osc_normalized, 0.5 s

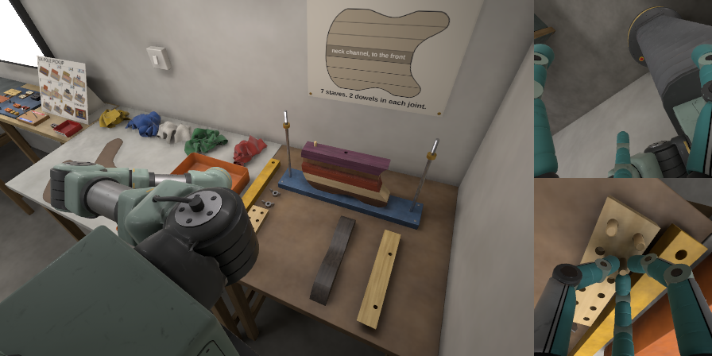R 287 -398 43, 0 0 -100, 99 16 0, 12, tips 0 -13 147, 12 7 147, -13 7 147. L 340 178 532, 0 0 -100, 0 -100 0, 142, tips 0 82 147, 71 -41 147, -71 -41 147. Base. Camera -165 -105 787, 49 -52 -70, -80 -59 -11

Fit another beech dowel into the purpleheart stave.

[0.000, 0.000, 0.000, 0.000, 0.000, 0.000, 1.00, 0.000, 0.055, -0.026, -0.060, -0.038, -0.032, 0.068, -0.040, -0.037, 0.000, 0.000, 0.000, 0.000, 0.000, 0.000, -1.00, 0.000, 0.000, 0.000, 0.000, 0.000, 0.000, 0.000, 0.000, 0.000, 0.000, 0.000, 0.000]
